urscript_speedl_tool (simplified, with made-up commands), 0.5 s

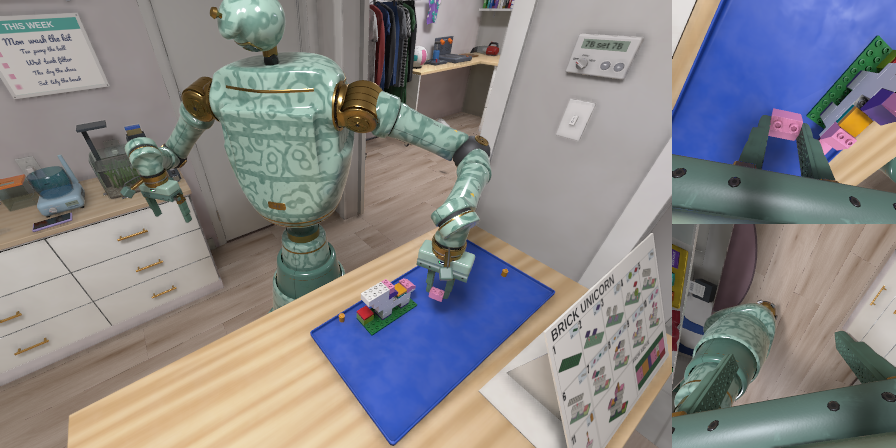R -538 538 796, 1 100 3, -95 0 32, 110. L 228 572 495, 0 100 -2, -85 1 53, 30. Base. Camera 686, -2 60 80, 100 3 0

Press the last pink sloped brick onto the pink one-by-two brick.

right: speedl(in_tool([0.000, 0.000, 0.000, 0.00, 0.00, 0.00]), a=5)
right: rq_move(0)
left: speedl(in_tool([0.072, 0.134, -0.080, 0.00, 0.01, 0.58]), a=5)
left: rq_move(255)
set_base([0.000, 0.000, 0.000])
